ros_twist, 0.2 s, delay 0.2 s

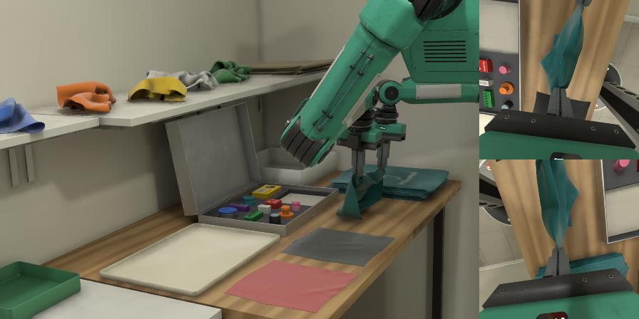R 334 -344 136, 6 7 -100, 100 -3 5, 2. L 347 -178 148, 7 -7 -99, -100 3 -7, 2. Base. Camera -279 1518 585, 50 -84 -21, -87 -50 -4

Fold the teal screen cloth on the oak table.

right_twist: {linear: {x: 0.103, y: -0.003, z: 0.097}, angular: {x: 0.01, y: -0.09, z: 0.00}}
right_gripper: {position: 0.000}
left_twist: {linear: {x: 0.092, y: 0.002, z: 0.090}, angular: {x: 0.01, y: -0.10, z: 0.01}}
left_gripper: {position: 0.000}
cmd_vel: {linear: {x: 0.000, y: 0.000}, angular: {z: 0.00}}
